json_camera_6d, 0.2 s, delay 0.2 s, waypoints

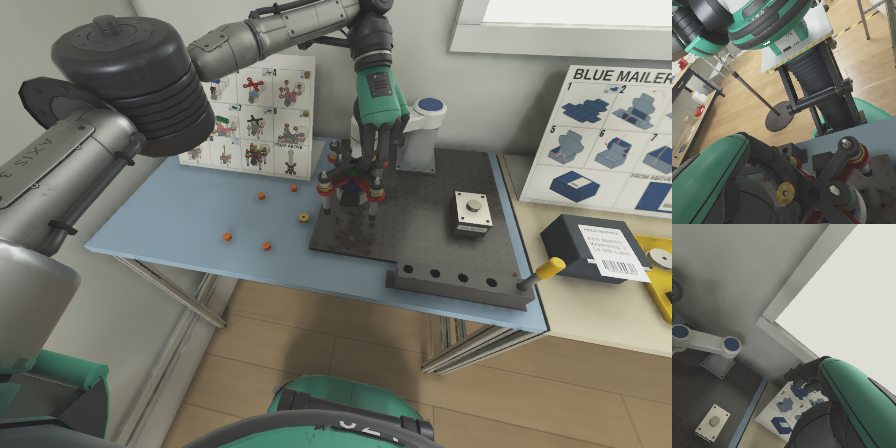R 289 -245 155, 3 60 80, 19 -79 59, 96, tips 15 -12 123, 21 106 124, 4 106 125, -13 107 122, -28 104 102. L 60 -125 460, 3 61 79, -21 -77 60, 17, tips 15 -32 124, 24 -63 125, 6 -64 125, -10 -43 55, -22 -42 51. Base. Head 11 45. Camera 482, -3 -60 -80
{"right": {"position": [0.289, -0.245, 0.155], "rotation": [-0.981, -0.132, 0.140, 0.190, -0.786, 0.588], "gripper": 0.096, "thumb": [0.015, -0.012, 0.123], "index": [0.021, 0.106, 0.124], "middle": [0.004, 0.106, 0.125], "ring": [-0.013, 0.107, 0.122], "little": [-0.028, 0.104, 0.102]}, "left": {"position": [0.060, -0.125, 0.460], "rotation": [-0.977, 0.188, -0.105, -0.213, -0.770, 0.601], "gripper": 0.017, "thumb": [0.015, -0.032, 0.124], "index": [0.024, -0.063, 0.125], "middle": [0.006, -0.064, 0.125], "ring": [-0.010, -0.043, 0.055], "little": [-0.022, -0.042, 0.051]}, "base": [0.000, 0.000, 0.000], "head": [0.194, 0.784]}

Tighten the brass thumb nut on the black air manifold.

{"right": {"position": [0.289, -0.245, 0.156], "rotation": [-0.981, -0.137, 0.136, 0.191, -0.785, 0.590], "gripper": 0.096, "thumb": [0.015, -0.012, 0.123], "index": [0.021, 0.106, 0.124], "middle": [0.004, 0.106, 0.125], "ring": [-0.013, 0.107, 0.122], "little": [-0.028, 0.104, 0.102]}, "left": {"position": [0.062, -0.127, 0.458], "rotation": [-0.899, 0.365, -0.241, -0.436, -0.707, 0.557], "gripper": 0.019, "thumb": [0.016, -0.031, 0.124], "index": [0.024, -0.064, 0.125], "middle": [0.006, -0.065, 0.125], "ring": [-0.010, -0.043, 0.055], "little": [-0.022, -0.042, 0.051]}, "base": [0.000, 0.000, 0.000], "head": [0.194, 0.784]}
